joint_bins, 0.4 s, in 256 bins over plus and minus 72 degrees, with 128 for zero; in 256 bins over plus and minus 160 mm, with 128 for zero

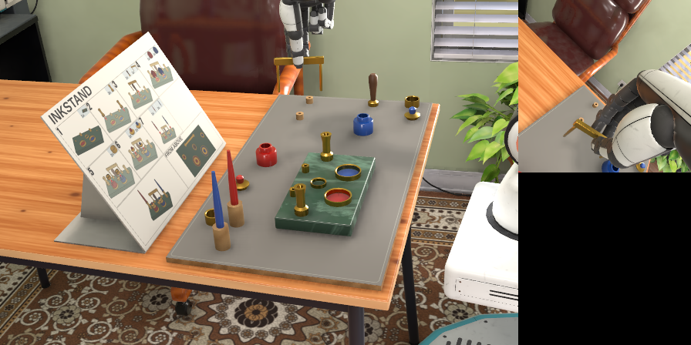R joints 3 -2 107 -59 74 59, 565 -141 951, 2 0 -100, 36 -93 1, 4, tips 21 53 177, 33 78 178, 9 78 178, -14 61 80, -31 59 72. Torso joints 322. Camera -6 1199 1513, 40 -77 -50, -91 -41 -8

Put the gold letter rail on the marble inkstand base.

112 139 116 111 176 156 0 128 128 128 128 128 128 128 128 128 128 128 128 128 128 128 128
